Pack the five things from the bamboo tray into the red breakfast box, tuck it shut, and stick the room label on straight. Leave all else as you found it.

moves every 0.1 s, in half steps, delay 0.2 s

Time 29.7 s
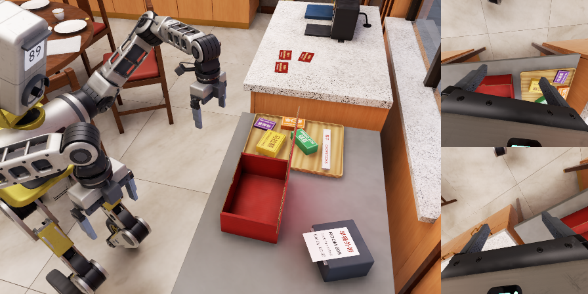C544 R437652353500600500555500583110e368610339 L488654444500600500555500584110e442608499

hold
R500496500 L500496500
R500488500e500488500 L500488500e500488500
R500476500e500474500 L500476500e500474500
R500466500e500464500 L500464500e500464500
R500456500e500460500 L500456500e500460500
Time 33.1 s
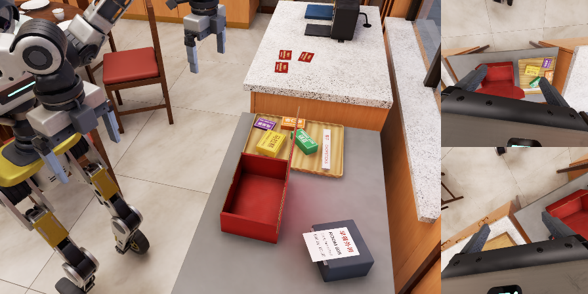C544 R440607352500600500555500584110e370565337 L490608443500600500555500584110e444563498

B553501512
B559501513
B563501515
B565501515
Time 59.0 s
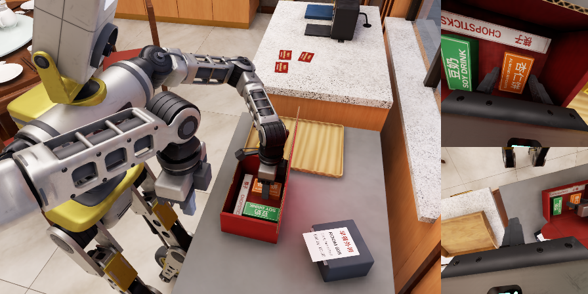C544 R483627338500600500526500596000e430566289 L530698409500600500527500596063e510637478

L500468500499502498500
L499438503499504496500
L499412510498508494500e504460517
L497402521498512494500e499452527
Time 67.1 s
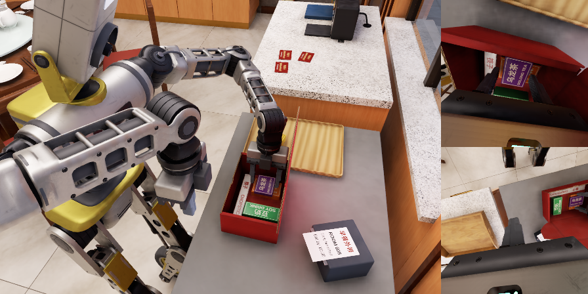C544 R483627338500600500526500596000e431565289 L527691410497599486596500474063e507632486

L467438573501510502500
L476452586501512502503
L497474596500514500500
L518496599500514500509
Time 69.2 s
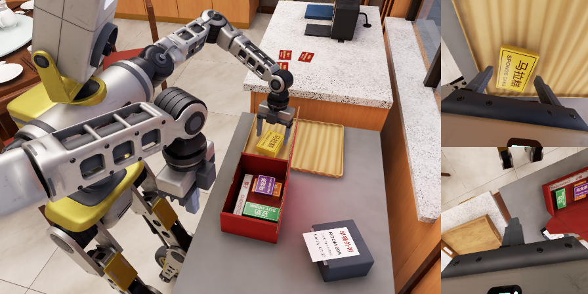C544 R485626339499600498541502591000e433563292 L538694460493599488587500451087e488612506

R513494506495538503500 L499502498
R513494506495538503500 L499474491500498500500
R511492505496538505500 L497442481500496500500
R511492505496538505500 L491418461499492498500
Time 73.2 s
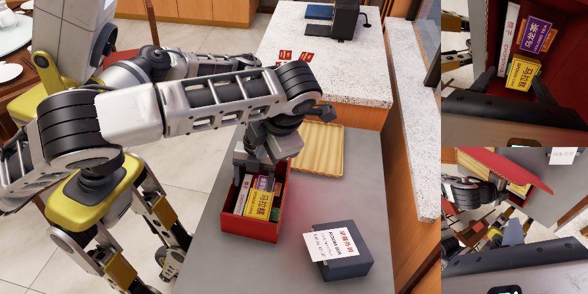C544 R519618367486593535535538414000e458565324 L516677397495599487597502478078e514631475

R539504541506536501500 L489466606504472517500
R538502539507536500500 L508472605504470517500
R538502539506536498500e512514514 L526480603504470517500
R541504540506538498500 L544488598501470516500
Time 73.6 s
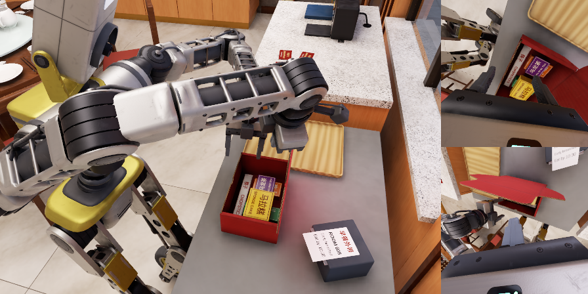C544 R527619376495591541509542410000e462568328 L511668419488599488599512496078e502620496

R542504537506536498500 L554494589500472514500
R533502531504530499500e510512515 L549496573501478512500
R522500522502522499500e508510509 L537498552501484509500
R512500511502510499500e503504505 L522500526501492504500
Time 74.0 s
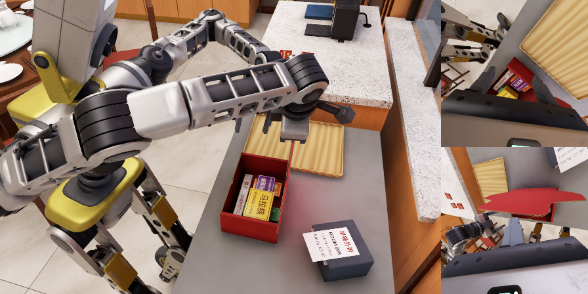C544 R536620384508589545485546412000e465571333 L519665440479597485596523518078e488610506

hold
hold
R499500498500500500500
R500502500 L503496498500498500500
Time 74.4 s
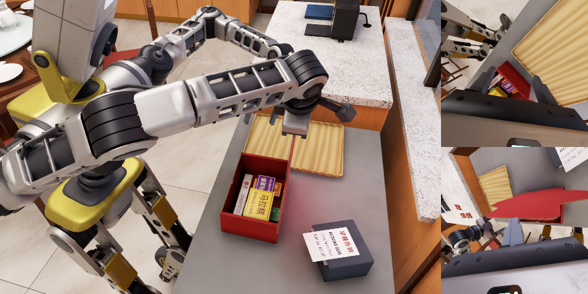C544 R539620387512588545476547415000e466572334 L524665447476596483593527525078e487608507

R500518500 L521482491501490504500
R497534502 L542468484503480508500
R492528503 L558458476503474512500
R482512505 L564452469503470515500
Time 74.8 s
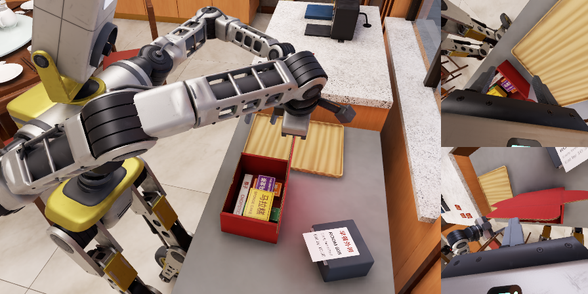C544 R539621388512588545476547415000e466572334 L526663446476595483592528528078e488609506

R470514508 L563450465501466516500e564522448
R463518510 L562454463500466514500
R456526510 L559458458500468514500
R451538513 L551466454500468514460
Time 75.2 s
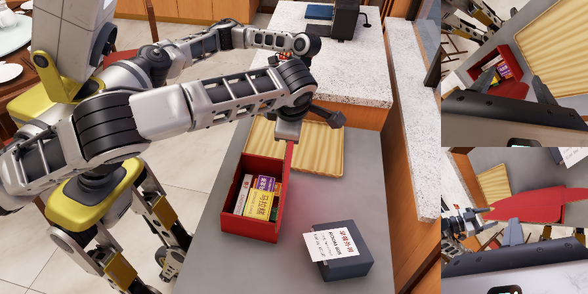C544 R535624389513588546476548415000e464570331 L539653440470593478580537548078e501616497

R451554513497498499500 L544474447499466513460
R456574513495498496500 L535482441497466514460
R470586508493500486500 L526492435496468515462
R482582505489500473500 L515498430494468513500
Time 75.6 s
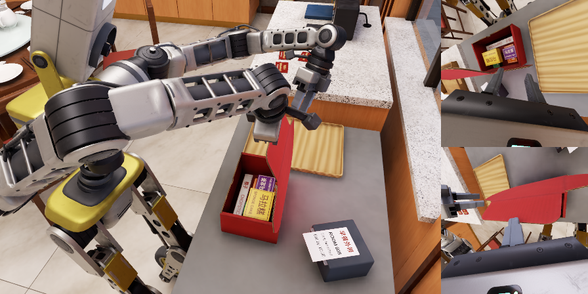C544 R525628391514588546477548415000e459565327 L550645430467589470561545565038e512618485

R494576502489500469500 L503504428494466513500
R508570497490500471500 L492510431493466514500
R520560494491500472500 L481514431492468513500
R523546492493500476500 L471514435491468511500
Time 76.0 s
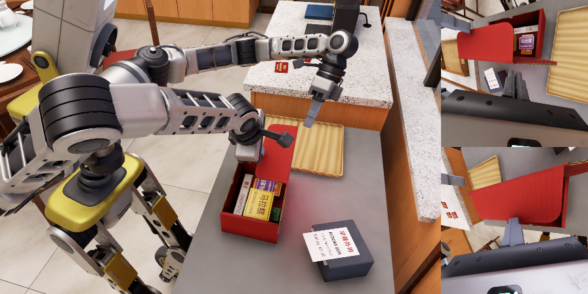C544 R521645393529587541485546413000e457562329 L553644415466584459538553576000e516620477

R517528493494500484500 L470510448492474510500
R508512497497500492500 L472508466494480506500
R489488502501498494500 L465506487
R468472507504498495500 L453504505498498501500
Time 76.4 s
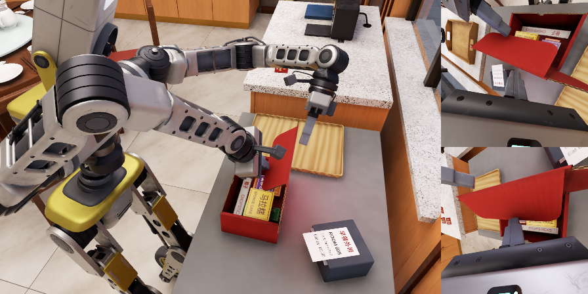C544 R524655392543582538493545411000e459562338 L549646403469579448517559579000e515623479

R453476512507498496500 L447506514
R445494515509496496500 L446510517
R443514516512496497500 L446516517
R442530517512496497500 L445522515501500502500
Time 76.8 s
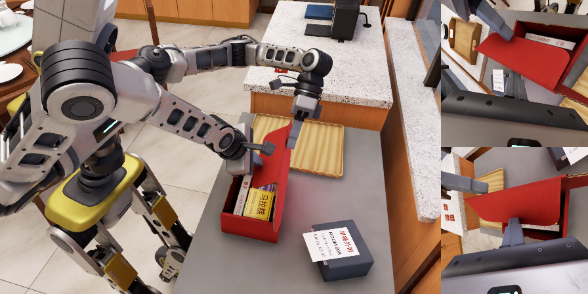C544 R519652393546580540496547412000e454557339 L539648401471578444511561579000e510624485

R442542517511494498500 L445530515
R446550517511494498500e524522511 L450536514
R456556513512496497500e539538493 L456540513
R465558509511496498500e546550486 L462542511
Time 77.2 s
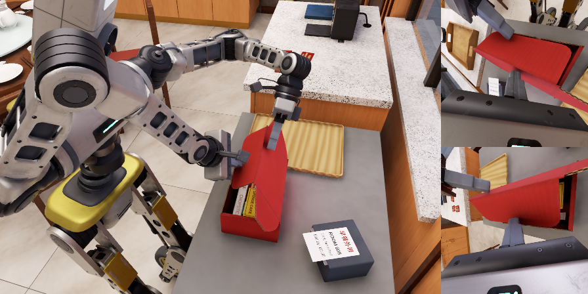C544 R506657396546575548501554416000e453555343 L527652404471578444510561579000e503622494

R476548507508496497500 L472536509
R486532500506496498500 L484522506
R491502479502498503500 L501502502
R493474454501500509500 L518482498
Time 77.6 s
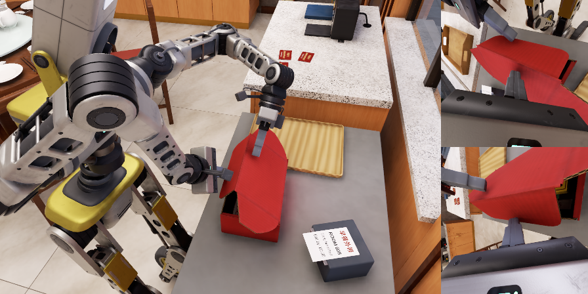C544 R498669398546569555505560420000e461564341 L519660406471578444510561579000e498619499

R494454434502500511500 L534466501
R495448424503500512500 L550460510
R499450419504500514500 L564462527
R507460416506500516500 L569468545
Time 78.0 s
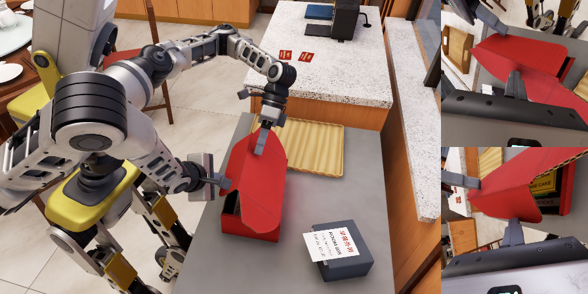C544 R496665390543570557503562422000e458563327 L522657407471578444510561579000e499620498

R520482415507500517500 L566484562495500496500
R532502414508500519500 L557500575491500494500
R538514412509500521500 L549514585488498489500
R540518413511498519500 L541522586486498486500
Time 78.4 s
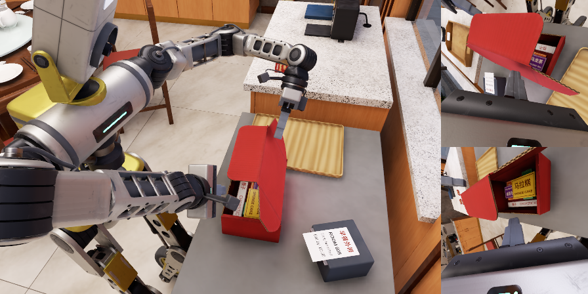C544 R498656372535572560495566425000e445570296 L536651416471577443511562578000e500619497

R550514423511498519500 L529526586486500486500
R560510438508500519500 L518530582487500487500
R557506462506500513500 L500532560490498492500
R544502480504500507500 L482526534
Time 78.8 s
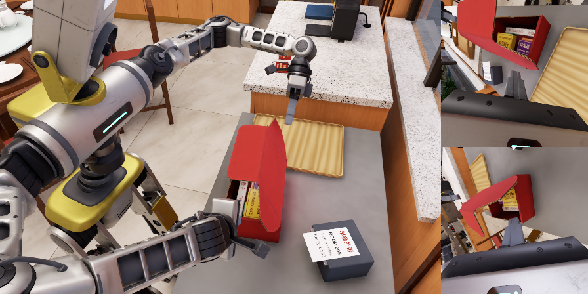C544 R507659354524571566486570430000e440590280 L545655434478573435516568571000e492614503

R525500491 L482514512
L492504503
hold
hold
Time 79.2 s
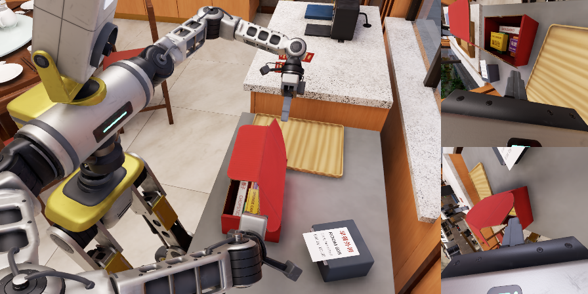C544 R517660348519570569481571432000e445596282 L543660443482571432518571568000e487608507

R512500507498492501500 L483502497500494500500
R521500513498486501500 L468502495500488500500e465468516
R517500518500490500500 L474500491500490500500
R507502517 L487498484
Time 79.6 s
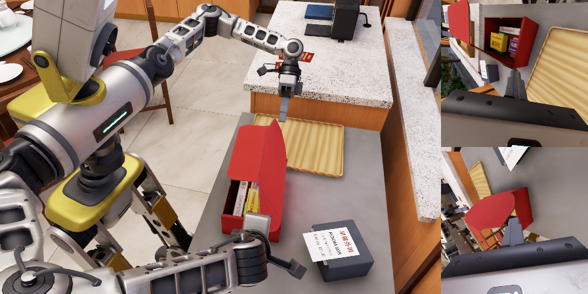C544 R518660349516571569484571431000e446597283 L540660443483571431516571569000e486607507

R499504513 L491502487
R490506514 L486506490
R481510515 L477510491
R476514518 L473514492
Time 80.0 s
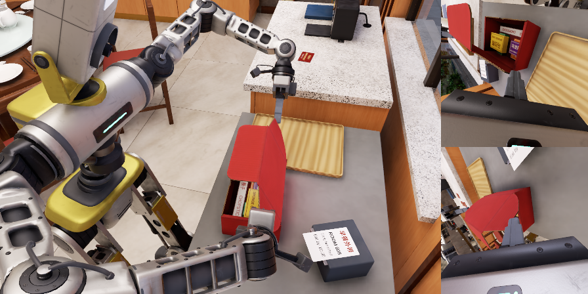C544 R519660351514571569486570430000e449598285 L537661442486571431514570570000e482603509

R475512524 L471512488
R476510526 L470510484
R479506533 L470506477
R481502537 L469502472
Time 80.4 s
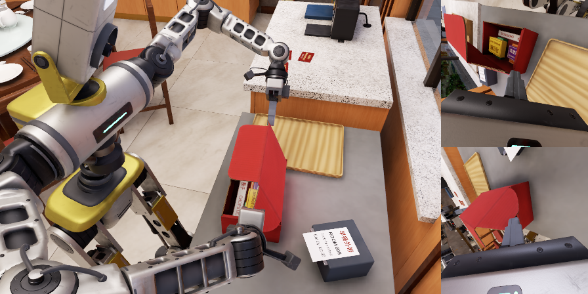C544 R515663353514571569486570430000e447597284 L533663442486571431514570570000e479601510

R486500543 L469498465
R488498551 L469498458
R493500555 L473500453
R496504555 L477502451
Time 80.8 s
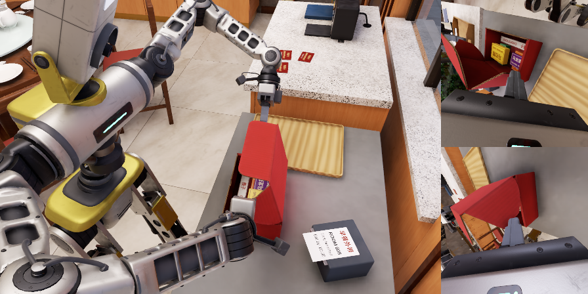C544 R511663361514571569486571431000e448596285 L526663435486571431514571570000e477598510

R498508544 L481508460
R494514531 L484514472
R488526518 L482526488
R481536511 L480536499
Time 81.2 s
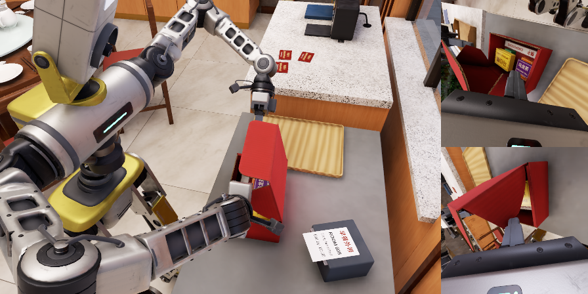C544 R510664372514571569486570430000e453594290 L521664426486571431514571569000e479600510

R479542504 L479542504
R482538498 L486538507
R482512476 L505516526
R481478457498500497500 L526486543504500502500
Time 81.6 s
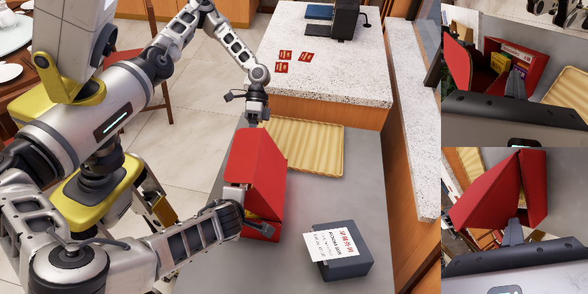C544 R506671374514571569486571431000e454597290 L517671426486571431514571569000e479600510

R489438469495500489500e463442484 L547452527509500506500
R496408493493500486500 L559432499512500511500
R501394509490500485500 L567424484513502513500
R503396515491500482500 L564424477513502513500
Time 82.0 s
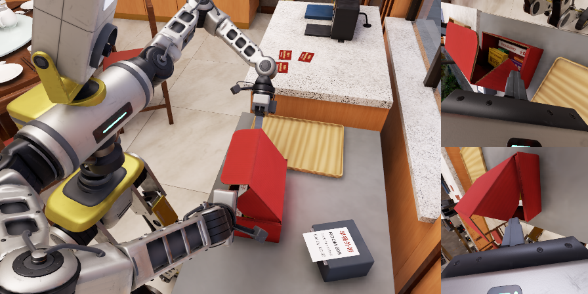C544 R503664368518571568490570429000e448592286 L523666431483573434512568572000e479600510

R507416539491500479500 L554430462512500511500
R510442565492500477500 L537444444509500511500
R516474588493500476500 L507470423507500507500e562548449
R517500594496500476500 L480494410e546530457
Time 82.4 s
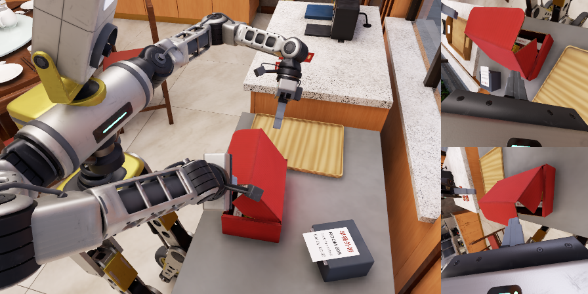C544 R504644374529573562499565424000e443573291 L536651424476577441507562578000e492613504

R514510582497500481500 L474504418
R510510561497500485500 L480504441
R505504533 L490500471
R501502509501500497500 L496500491
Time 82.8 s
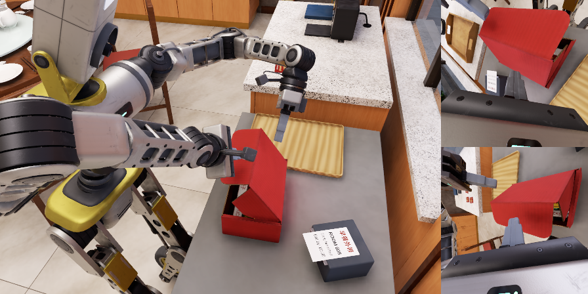C544 R507643392540570559509561422000e450560314 L533649407474578443505560580000e503622494

hold
hold
hold
hold
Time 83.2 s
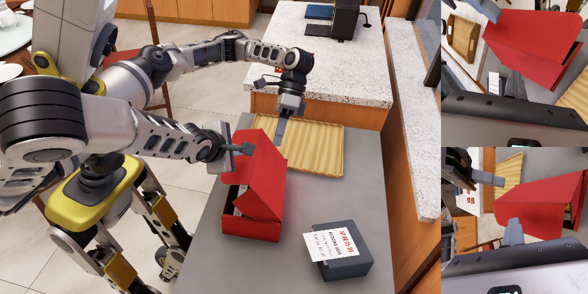C544 R507644395542569559510561422000e451558320 L532649405474578443505560580000e504623492

R482534505 L469516501
R464568507 L442532503
R465574509 L446532505
R479564504 L467522505
R490562499 L476520504
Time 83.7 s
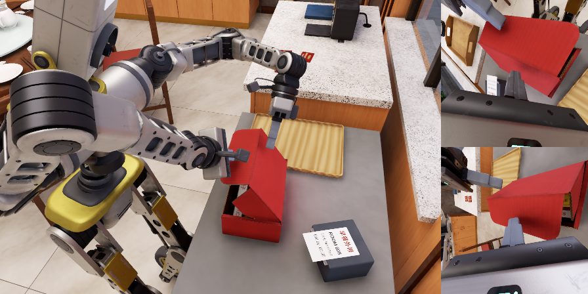C544 R504651395542569560511561422000e453558325 L526653405474578443505560580000e501622496

R497562499 L478522503
R504558499e537546504 L479524504
R512552497e533550492 L481524503
R515540497e526542488 L485520503
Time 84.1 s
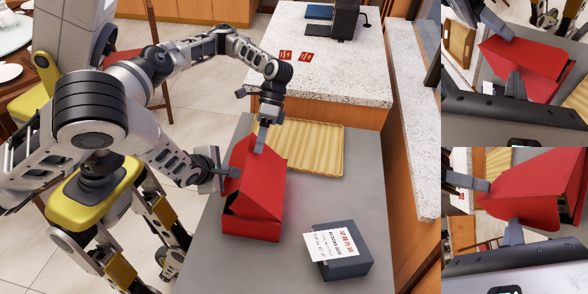C544 R501665396542568560511562422000e460565332 L520657406474578443505560580000e497620500

R512528497e517530489 L488516503
R504516499e508516494 L489518502
R496510501e504508499 L488524503
R488506503e501502502 L488526503
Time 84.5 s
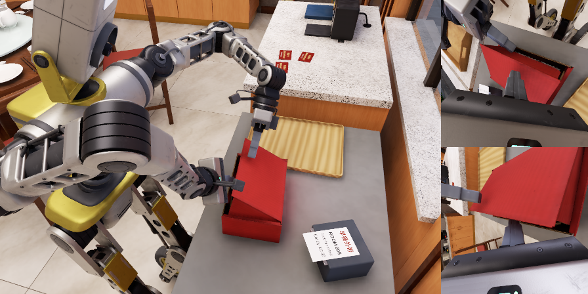C544 R503673396542569560511562422000e466573329 L516662407474578442505561579000e495618501

R485500503e498498501 L486532504500500500500
R485498503e499498498 L488532503
R487496499e498500489 L489530502
R480486484509504503500e492506452 L492530503
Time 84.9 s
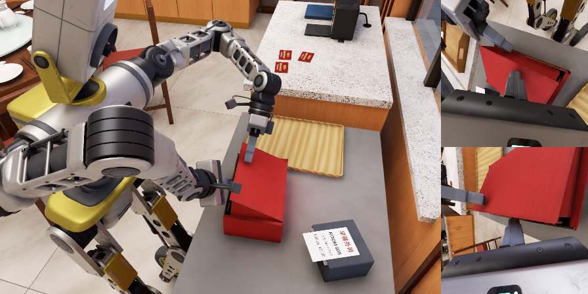C544 R501675396542569559510561422000e466575329 L513667407475577442505561579000e493618502

R474472465519510507500e478510413 L492532503
R477464443526514509500e463520380 L494534502
R489466433529516512510 L494532502
R509474424531516511507 L496528501
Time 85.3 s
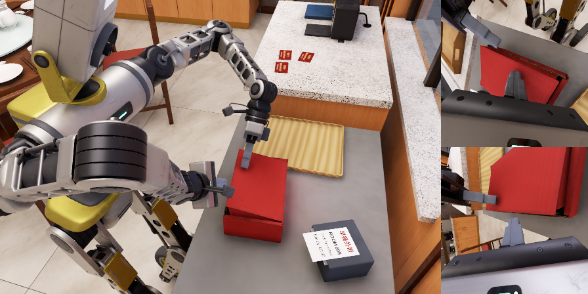C544 R496672392543566562506567426000e464575319 L511673408475577442505561579000e493618503

R529486421531516511512 L498522501
R550502421531518511500 L498514501
R564516423529518512535 L500504500
R573526429527516511500 L504480502
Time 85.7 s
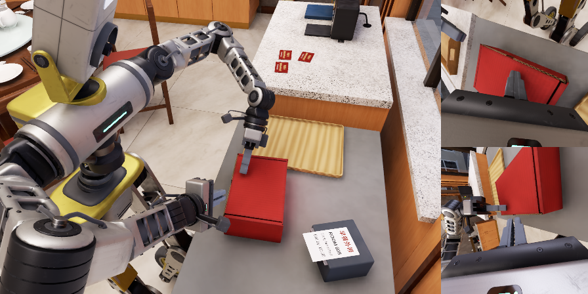C544 R498666377546554571492582443005e450589288 L511679408475577442505561579000e493620502

R578532436526516509500 L514454503
R580536444527516508500 L542452505
R585538451528516510500 L574462510
R589538457528518510500 L590472512
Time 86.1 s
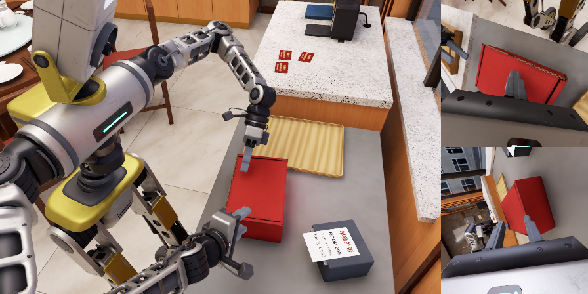C544 R513671361551543575479590462040e435621276 L512675408475578442505561579000e493618503

R592536465528518510500 L588478513
R578530477524514508500 L573484512
R558520490518510505500 L553488508
R532510498509508503500 L529492504
